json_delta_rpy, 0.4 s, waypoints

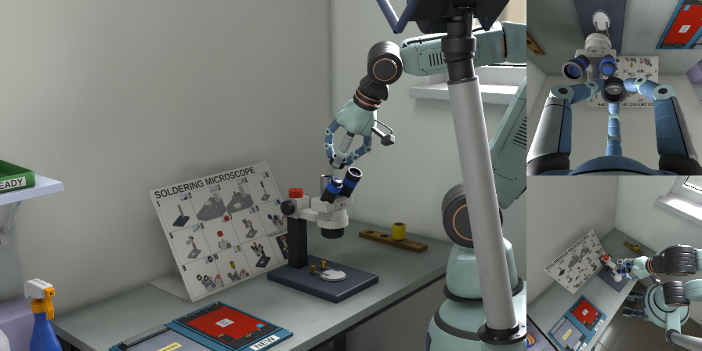R 257 -26 342, 46 -18 -87, 73 63 26, 31, tips 0 -24 146, 21 11 145, -19 11 146. Base. Camera -146 1405 673, 37 -90 -24, -93 -37 -4

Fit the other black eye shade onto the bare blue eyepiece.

{"arm": {"position": {"x": -7.8, "y": -10.3, "z": -17.3}, "rotation": {"roll": -0.3, "pitch": 0.0, "yaw": -0.2}, "grip": 0.11, "thumb": {"thumb_x": 0.0, "thumb_y": 9.7, "thumb_z": -3.6}, "index": {"index_x": -11.8, "index_y": -6.9, "index_z": -5.6}, "middle": {"middle_x": 12.8, "middle_y": -7.0, "middle_z": -5.7}}, "base": {"forward": -0.1, "left": 0.1, "turn_left": 0.0}}
